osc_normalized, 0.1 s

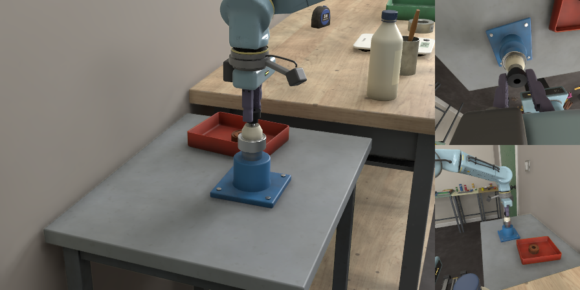R 610 214 155, 0 -1 -100, -2 -100 1, 28. Camera 262 1191 555, 35 -84 -41, -92 -38 -1

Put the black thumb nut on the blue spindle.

[0.013, -0.003, -0.003, 0.001, -0.006, -0.233, 0.37]
